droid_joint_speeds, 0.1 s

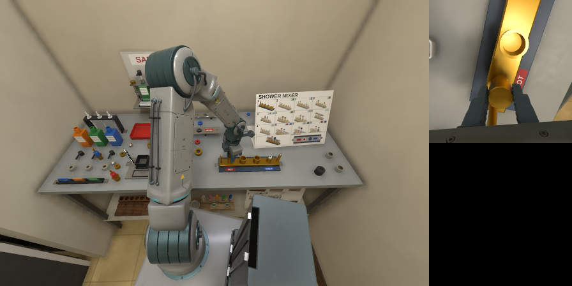R joints 76 36 -32 120 34 33 14, -32 -423 69, 0 0 -100, -56 83 0, 31. Torso joints 548. Base. Head -77 49. Camera -59 74 736, 14 -64 -75, -98 -22 0

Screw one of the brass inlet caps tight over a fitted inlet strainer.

[-0.37, 0.17, -0.48, 0.00, 0.48, 0.19, 1.63, 1.00, 0.000, 0.000, 0.000, 0.00, 0.00, 0.00]
